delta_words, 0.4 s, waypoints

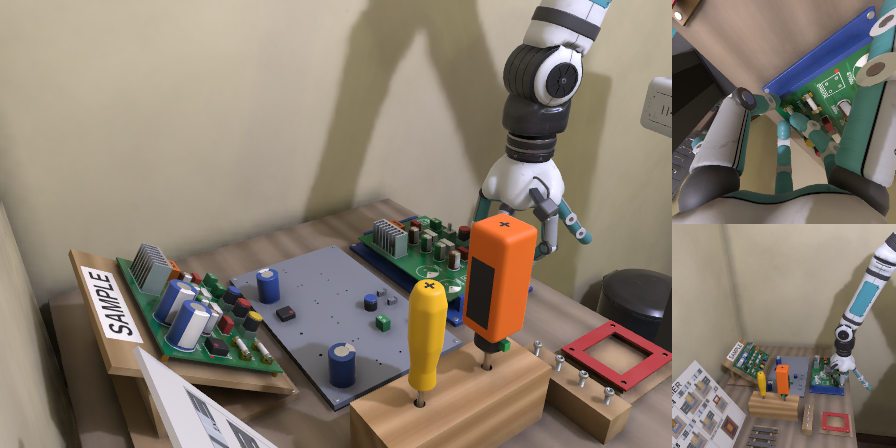R 239 380 638, -2 100 0, -53 -1 85, 22, tips 0 -21 147, 112 -36 130, 9 13 143, -12 17 146, -111 -36 131. Base. Camera 420, -1 45 89, 100 3 0

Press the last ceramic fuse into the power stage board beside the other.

R left 31 up 23 near 9 ccw 10 tipright 1 open 16t500498500i500500500m514515510r498502500l497499497 B500500500
